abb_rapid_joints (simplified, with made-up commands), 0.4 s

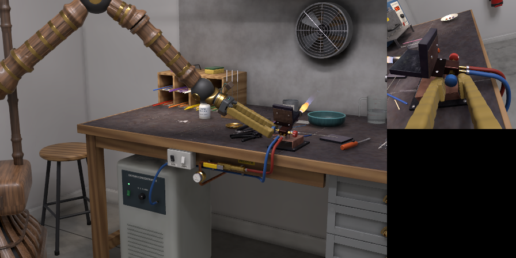R joints -85 46 92 57 -30 -30, 253 1178 870, 48 75 -46, 78 -60 -15, 26. Camera 2232 477 1363, -95 19 -23, 20 98 -1
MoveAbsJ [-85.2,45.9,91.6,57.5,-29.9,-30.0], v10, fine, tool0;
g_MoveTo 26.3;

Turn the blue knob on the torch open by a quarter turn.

MoveAbsJ [-86.9,46.9,88.1,74.3,-33.3,-59.4], v200, fine, tool0;
g_MoveTo 0.0;
